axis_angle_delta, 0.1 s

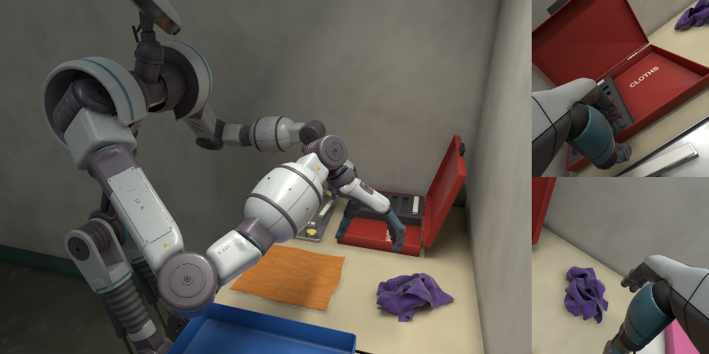R 695 -16 213, 0 0 -100, 100 0 0, 119, tips 21 -14 152, 30 130 154, 6 130 155. L 533 521 87, 4 0 -100, -100 6 -4, 28, tips 21 -34 153, 30 -82 154, 5 -83 154. Base. Camera 785 -1063 802, -30 87 -38, 94 33 0

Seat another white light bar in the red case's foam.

right position: 0.0 0.0 -0.1; rotation: -0.97 0.24 -0.09 0.1
left position: -3.3 -1.3 -1.6; rotation: 0.12 0.04 -0.99 0.8; gripper: 2.8; thumb: 0.0 0.0 0.0; index: 0.0 0.0 0.0; middle: 0.0 0.0 0.0
base: 0.0 0.0 0.0
